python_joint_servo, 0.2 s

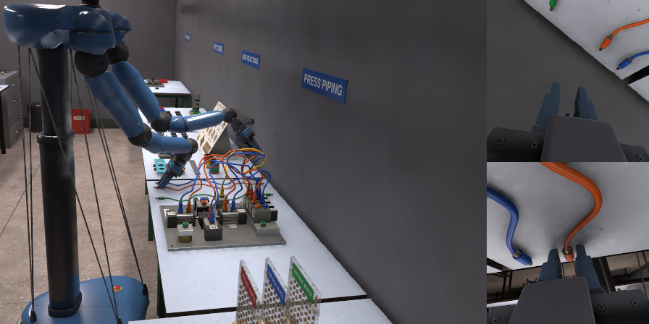R joints -50 31 47 21 -106 39, 290 153 819, -56 -12 -82, 21 -98 0, 24. L joints 9 27 76 19 -65 -162, 736 252 969, 65 -19 -73, -30 82 -48, 24. Torso joints 736. Base. Camera 472 -1861 1559, 9 95 -29, 100 -7 7
right.servo_j([-0.870, 0.533, 0.823, 0.371, -1.842, 0.675])
right.gripper.move(0.024)
left.servo_j([0.153, 0.477, 1.331, 0.324, -1.131, -2.828])
left.gripper.move(0.024)
torso.move(0.736)
base.move(0.000, 0.000, 0.000)

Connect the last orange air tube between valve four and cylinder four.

right.servo_j([-0.871, 0.526, 0.829, 0.372, -1.842, 0.676])
left.servo_j([0.153, 0.476, 1.333, 0.324, -1.131, -2.828])
